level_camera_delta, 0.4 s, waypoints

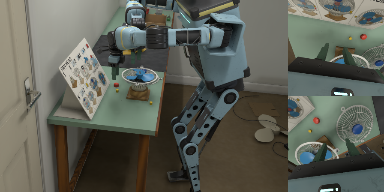R 4 835 1938, 0 100 0, 46 0 89, 60. L -101 850 1754, 0 100 -1, 20 1 98, 45. Base. Camera 991, 3 48 88, 100 -6 0

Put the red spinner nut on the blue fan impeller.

R518506546500429500500 L495531590500494501500
